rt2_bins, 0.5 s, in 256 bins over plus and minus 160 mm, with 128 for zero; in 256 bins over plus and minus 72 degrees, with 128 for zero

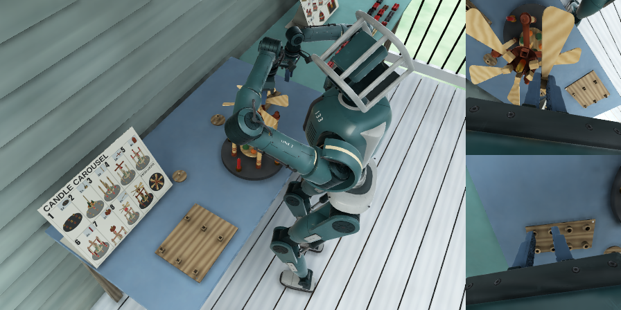R 297 -382 182, 0 0 -100, 15 99 0, 28. L 326 -4 367, 5 3 -100, -35 94 1, 11. Base. Camera 120 934 1249, 20 -59 -78, -95 -32 0

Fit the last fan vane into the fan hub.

0 128 128 128 128 128 128 190 124 95 105 128 128 120 254 128 128 128
